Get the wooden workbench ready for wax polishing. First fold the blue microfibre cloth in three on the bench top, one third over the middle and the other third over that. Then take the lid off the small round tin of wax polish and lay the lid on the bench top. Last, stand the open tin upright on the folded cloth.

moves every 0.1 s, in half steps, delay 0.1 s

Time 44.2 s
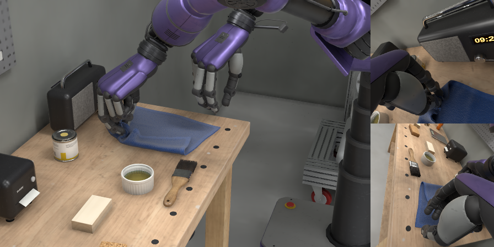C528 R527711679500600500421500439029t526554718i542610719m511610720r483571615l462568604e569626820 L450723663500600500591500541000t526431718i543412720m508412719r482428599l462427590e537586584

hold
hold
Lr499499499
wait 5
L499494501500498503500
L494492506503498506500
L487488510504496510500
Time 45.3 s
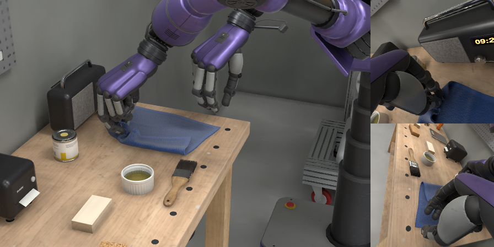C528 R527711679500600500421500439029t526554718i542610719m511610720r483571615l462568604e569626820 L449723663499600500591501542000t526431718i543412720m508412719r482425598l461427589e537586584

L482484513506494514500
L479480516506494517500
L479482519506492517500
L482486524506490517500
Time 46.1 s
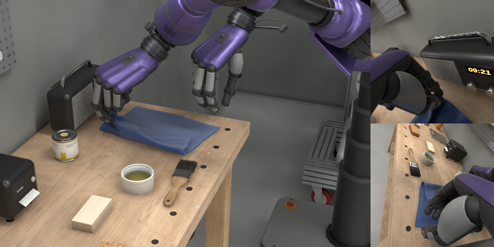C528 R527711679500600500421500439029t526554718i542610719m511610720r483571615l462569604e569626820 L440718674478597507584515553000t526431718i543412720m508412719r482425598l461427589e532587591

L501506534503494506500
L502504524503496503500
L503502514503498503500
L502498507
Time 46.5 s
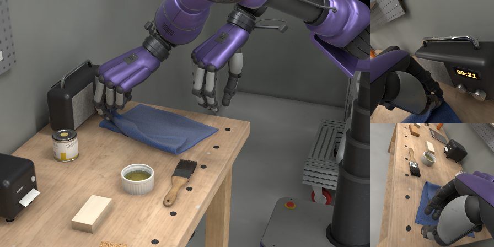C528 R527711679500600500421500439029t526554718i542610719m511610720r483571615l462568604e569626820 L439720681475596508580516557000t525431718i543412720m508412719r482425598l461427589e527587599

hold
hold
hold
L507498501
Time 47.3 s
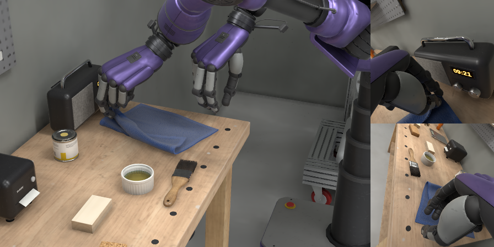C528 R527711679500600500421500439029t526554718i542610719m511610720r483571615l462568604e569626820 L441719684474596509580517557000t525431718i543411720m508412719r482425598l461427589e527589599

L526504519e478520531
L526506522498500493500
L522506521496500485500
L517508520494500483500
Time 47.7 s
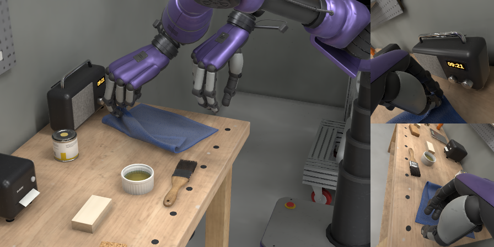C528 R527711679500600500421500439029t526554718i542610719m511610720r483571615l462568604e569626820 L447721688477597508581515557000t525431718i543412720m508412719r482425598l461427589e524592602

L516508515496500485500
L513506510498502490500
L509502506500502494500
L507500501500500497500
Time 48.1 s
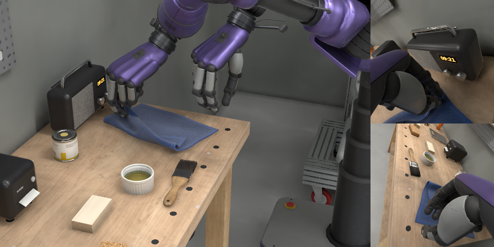C528 R527711679500600500421500439029t526554718i542610719m511610720r483571615l462568604e569626820 L450723691486599504582509557000t525431718i543412720m508412719r482425598l461427589e523590607

hold
hold
hold
hold
hold
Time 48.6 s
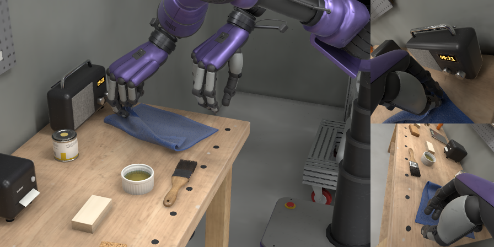C528 R527711679500600500421500439029t526554718i542610719m511610720r483571615l462569604e569626820 L450723691487599504582508557000t525431718i543412720m508412719r482425598l461427589e523590608

L499498496
L494496492500500503500
L488494486501500504500
L484494482503500506500
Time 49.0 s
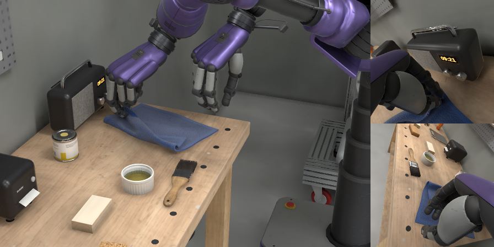C528 R527711679500600500421500439029t526554718i542610719m511610720r483571615l462568604e569626820 L449723690486599505582509557000t525431718i543412720m508412719r482425598l461427589e523590607

L481492479503500508500
L480492478503500508500
L480492478503500508500
L483492480502498507500
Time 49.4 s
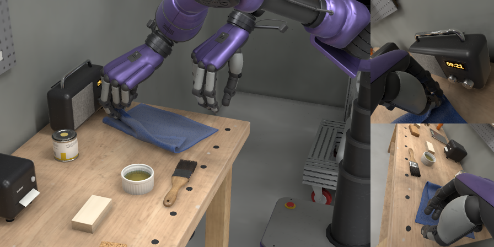C528 R527711679500600500421500439029t526554718i542610719m511610720r483571615l462568604e569626820 L444722686481598507582512556000t526431718i543412720m508412719r482425598l461427589e524591602

L488492486500498506500
L491494492501500504500
L497496494500500503500
hold
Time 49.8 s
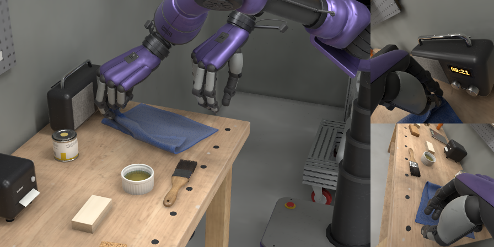C528 R527711679500600500421500439029t526554718i542610719m511610720r483571615l462568604e569626820 L440721684478597508581514557000t526431718i543412720m508412719r482425598l461427589e525592599

hold
hold
L503498500
L503498500
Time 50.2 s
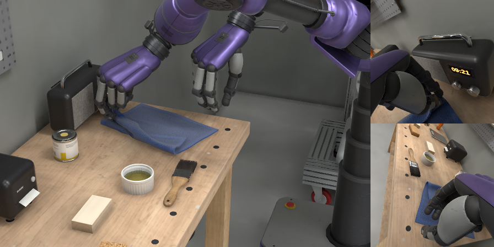C528 R527711679500600500421500439029t526554718i542610719m511610720r483571615l462568604e569626820 L440721684477597508581514557000t526431718i543412720m508412719r482425598l461427589e525592599

L506498503
L511498508
L520498514
L523498519
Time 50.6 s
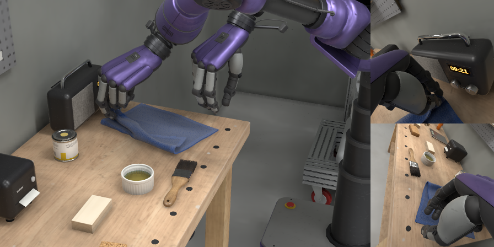C528 R527711679500600500421500439029t526554718i542610719m511610720r483571615l462568604e569626820 L442721685477597508581514557000t526431718i543412720m508412719r482425598l461427589e525592600

L524502524499500496500
L524506524497500492500
L522506521497500489500
L519508515496500487500
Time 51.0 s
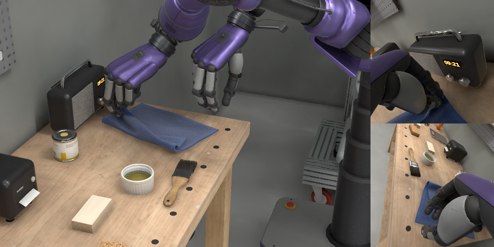C528 R527711679500600500421500439029t526554718i542610719m511610720r483571615l462568604e569626820 L447722690481598506581512557000t525431718i543412720m508412719r482425598l461427589e524591605

L513506510497500492500
L509502506500500494500
L504500501
hold
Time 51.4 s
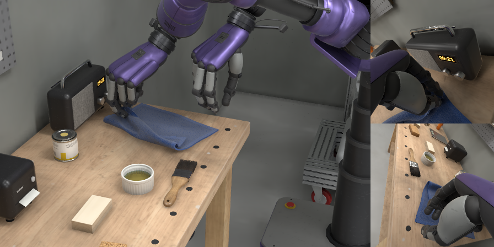C528 R527711679500600500421500439029t526554718i542610719m511610720r483571615l462569604e569626820 L450724692487599504582508557000t525431718i543412720m508412719r482425598l461427589e522590609

hold
hold
Lt505462483i494517492m501515490r500500502l501501502
Lt503486493i497499498m502498496r501505505
Lt501510499i498489498m502482499r500503509l502505509
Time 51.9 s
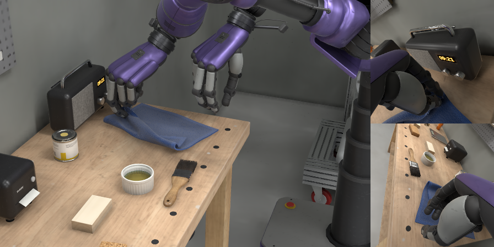C528 R527711679500600500421500439029t526554718i542610719m511610720r483571615l462568604e569626820 L449724692487599505582508557000t526431718i543411720m509412719r482425599l461427590e522590608

Lt500517501i499480501m501480501r500502514l501503508
Lt500521502i499481499m501481502r500501511
Lt500510501i500490500m500493501r500500507l500500503
Lt500501500i500499500m500499500l501500503
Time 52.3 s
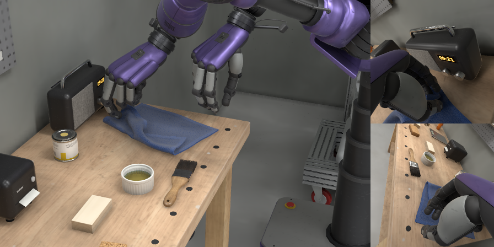C528 R527711679500600500421500439029t526554718i542610719m511610720r483571615l462569604e569626820 L449724692487599505582508557029t526445717i542391720m511390719r483430613l462431599e522590608

Lm500502500r500500501l501500503
L503492500l501500503
L504486501i500501500m500501500l500500503
L506472506
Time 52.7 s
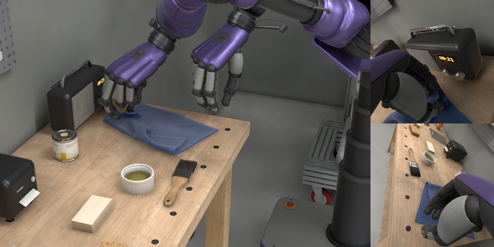C528 R527711679500600500421500439029t526554718i542610719m511610720r483571615l462568604e569626820 L449723692487599505582508557031t526447717i542390720m511389719r483430616l463431602e523590608

L506458508
L509446506499502499500
L513442496497504497500
L519446474497510494500
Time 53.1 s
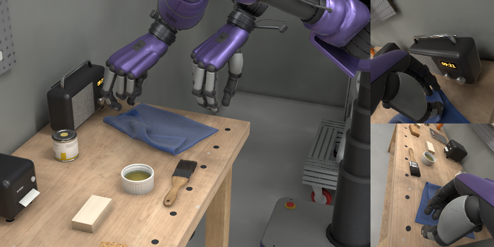C528 R527711679500600500421500439029t526554718i542610719m511610720r483571615l462568604e569626820 L450715693487599505582508556030t526446717i542390720m511390719r483430616l462431604e525586607

L528452451497516492500e526500442
L532456439496518490500e531508427
L533460434496520490500e537508427
L532462439496518490500e536508434
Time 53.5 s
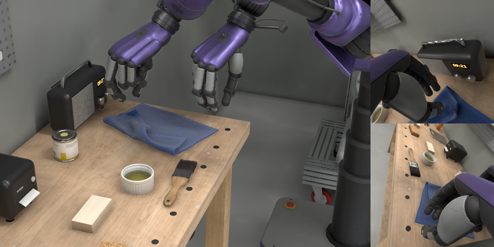C528 R527711679500600500421499439029t526554718i542610719m511610720r483571615l462568604e569626820 L456704684492600503588506547030t526446717i542390720m511390719r483430616l462431604e534583592

L529462444496516490500
L523470456496512490500
L515482470496508493500
L507490484
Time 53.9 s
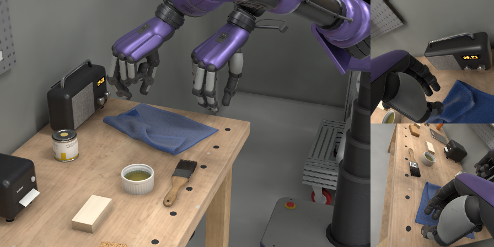C528 R527711678500600500421500439029t526554718i542610719m511610720r483571615l462568604e569626820 L462697673499600502594501534030t526446717i542390720m511390719r483430616l462431604e545585575

hold
L503498497
hold
hold
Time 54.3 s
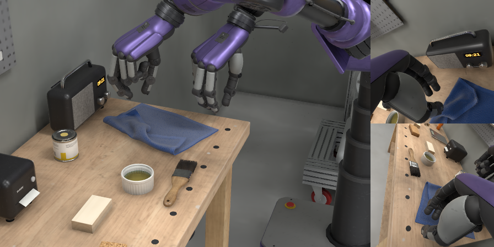C528 R527711679500600500421500439029t526554718i542610719m511610720r483571615l462568604e569626820 L463696671500600500594500533030t526446717i542390720m511390719r483430616l462431604e546585573

hold
R499498496500504500500 L503500503500506500500
R493498490500508500500 L503502508500512500500
R484500482500516500500 L503504514500520500500
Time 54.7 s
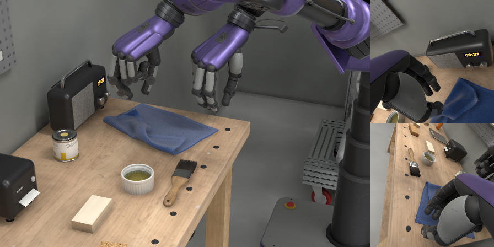C528 R527711678500600500420500440029t526554718i542610719m511610720r483571615l462568604e569626820 L463696671500600500595500531030t526446717i542390720m511390719r483430616l462431604e546585573

R477500475500524500500 L503506520500528500500
R474498472501526501500 L503508525501534501500
R476498474501526501500 L503508525504534501500
R483498480500518503500 L503508525504534501500
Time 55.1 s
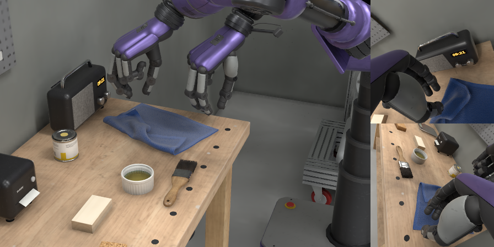C528 R522711674501600500411501454029t526554718i542610719m511610720r483571615l462568604e568626810 L463698676501600498599499511030t526446717i542390720m511390719r483430616l462431604e547587571

R490498487500510503500 L502506527504536501500
R496496496500506503500 L502506530504536501500e486528497
L503506528504534501500
L503508525506534503500
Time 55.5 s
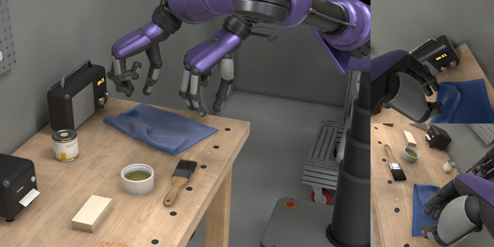C528 R519711671501600500407501463029t526554718i542610719m511610720r483571615l462569604e569626804 L463700682501600498599498483030t526446717i542390720m511390719r483430616l462431604e547592567

L505508527506534503500
L505508527504534501500
L502508527504534501500
R503500500 L502506527504536501500
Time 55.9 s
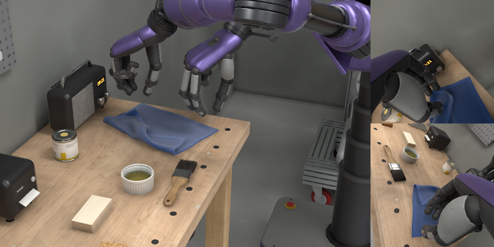C528 R519711671500600500407500463029t526554718i542610719m511610720r483571615l462569604e569626804 L463703688501600498590498457030t526446717i542390720m511390719r483430616l462431604e546594566

L502506527504534501500
L502508527506534503500
L502508527506534503500
L503506528506534500500e466526523
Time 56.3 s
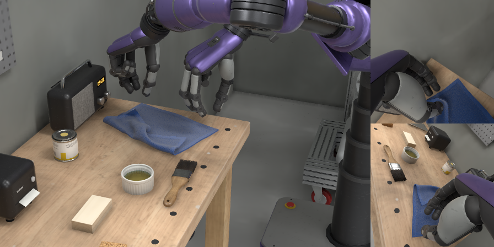C528 R519711671500600500407500463029t526554718i542610719m511610720r483571615l462569604e569626804 L463705695501600498574498433030t526446717i542390720m511390719r483430616l462431604e544596568

L502506527506534500500
L502508527504532501500
L503508528504532501500
L503508528504534501500
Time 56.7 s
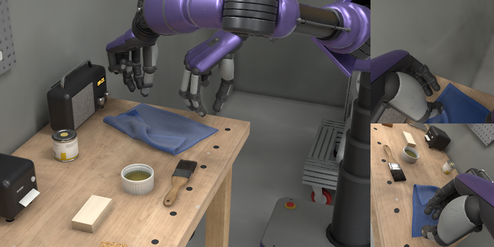C528 R519711671500600500407500463029t526554718i542610719m511610720r483571615l462569604e569626804 L463708701501600498553498415030t526446717i542390720m511390719r483430616l462431604e540600570

L503508528506534500500
L503508528506532500500e457530542
L503508525504530499500e458516549
L503504520503520500500e465514542
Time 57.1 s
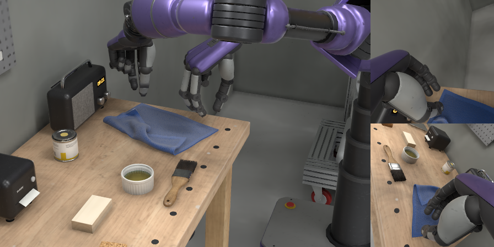C528 R519711671500600500407500463029t526554718i542610719m511610720r483571615l462569604e569626804 L464710707500600499528499404030t526446717i542390720m511390719r483430616l462431604e534605575

L503500511503512500500e472510534
L503500503
hold
hold
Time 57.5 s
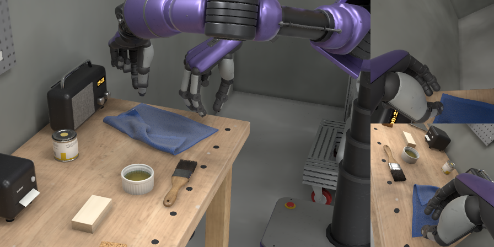C528 R519711671500600500407500463029t526554718i542610719m511610720r483571615l462569604e569626804 L464711710501600500516500401030t526446717i542390720m511390719r483430616l462431604e531606579

hold
R503506500e497524509 L503506500e483510520
R504518501500502500500e494546509 L504516501e479498533
R507538501500504500500e494568506 L504536504499502501500e475498540
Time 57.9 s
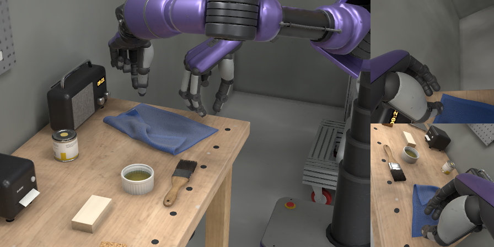C528 R519711671500600500407500463029t526554718i542610719m511610720r483571615l462569604e569627804 L464712711500600500517500401030t526446717i542390720m511390719r483430616l462431604e531606579

R507554501501506501500e496584504 L503548506e471512539
R507556501501506501500e497590506 L503552503e468524536
R504548501e499570507 L503546500501502501500e472526529
R503538500500502500500e502554507 L504534501
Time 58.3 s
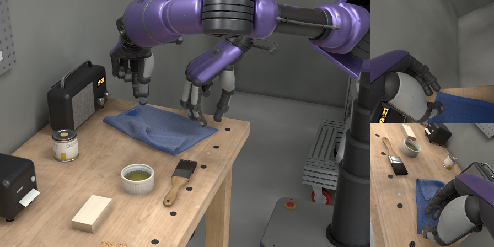C528 R520721671500600500406500467029t526554718i542610719m511610720r483571615l462569604e568642803 L464722712500600499516499401030t526446717i542390720m511390719r483430616l462431604e529605583

R503528500e502548507 L506526500
R503518500e503544508 L503516500e481508529
R503510500e503540508 L503510497e482502530
R503510500i500501500m500502500 L501510499
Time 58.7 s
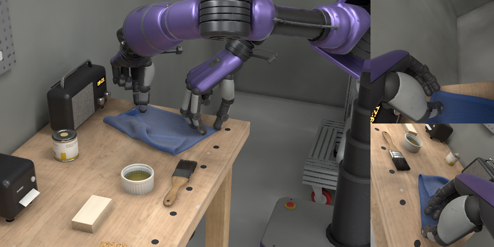C528 R520727671500600500405500468029t526554718i541609719m511609719r483571615l462568604e568650804 L464727712500600500515500401030t526446717i542390720m511390719r483430616l462431604e527606584

R503510500i500501500
Rm501502500
Ri500502501m501502501 L503508497
Rt500502500i500499501m500499501 Lt500497501i500502500m500502501
R500508500t501511498i499496499m500496499r500500498l501500498 L503508494t501490498i499506499m500505499r500500498l501500498
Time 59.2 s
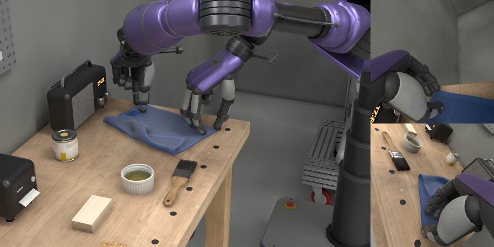C528 R520728671499600500405499468029t526554718i541609719m511610719r483571615l462568604e568652804 L464728712500600500515500401030t526446717i541390719m511390719r483430616l462431604e527605585

R499506499t502524493i499490497m499490496r500500495l501501496 Lt502476493i498513497m500511496r500500495l501499496
R499506499t504536487i498483494m499484493r500500495l501501496 L504510493t504462486i497519494m499518492r500500495l501499496
R499504499t504532487i498483494m499484493r500500495l501501496 L504506493t503467487i498516494m499515493r500500495l501499496
R500502497t503524490i498486496m499488496r500501495l501501496 L504500493t502479491i498512496m499511496r500500495l501499496
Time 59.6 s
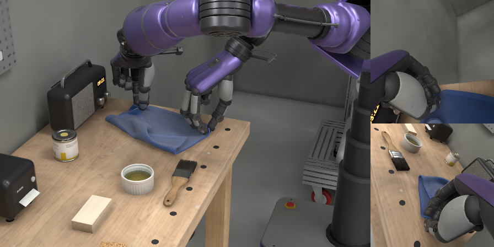C528 R519728671499600500405499468000t528576712i541601717m510600715r483571611l463569600e568653803 L464729711500600500515500401000t529422711i539404716m511403715r483430611l463430601e528605585

R500502497t503524490i497485496r500501495l501501496 L504500493t502481492r500499495l501499496
R499502499t503526489i497484495m500488496r500501495l501501496 L503500494t503480492i498515495m500507498r500499495l500499496
R497502497t503528488i497482494m500488495r499501495l500501496 L504502493t503478491i498517494m500508497r499499495l500499496
R497504497t503529488m500487495r499501495l500501496 L504502493i497518494m500510497r499499495l500499496
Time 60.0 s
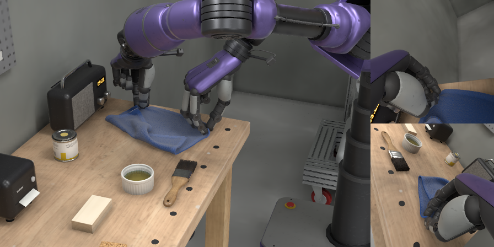C528 R518728671500600500405500468000t528576712i540600718m510596715r483571605l463571595e568653803 L464728710499600501515501401000t528418710i540403717m510409713r483429605l463429595e528606583

R497504497i497481493m499486494r499501496l500501496 L504502493t502477490i496519494m499510496r499499496l500499496
R497504497t503530487i497481493m499486494r500502497l500501497 L506502491t502476489i496519493m499511495r500498497l500499497
R497504497t502531486i496480493m499485493 L504504490t502474488i496520492m499511495r500498498
Rt502531486i496480493r500503498l500501499 Lr500497498
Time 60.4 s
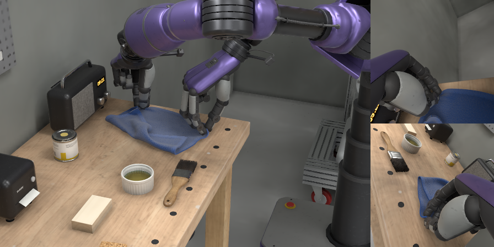C528 R517728671500600500405500468000t529576713i541600718m510595716r483572599l462573590e568653802 L464728709499600501515501401000t529419711i541404718m510410714r483428600l462427590e529606582

Lm500511495
Rt502532486i496480492m499486493r499502499 Li496520492r499498499
Lt503473488
Ri496479492 Lm499511494
Rm499485493 Li496521492
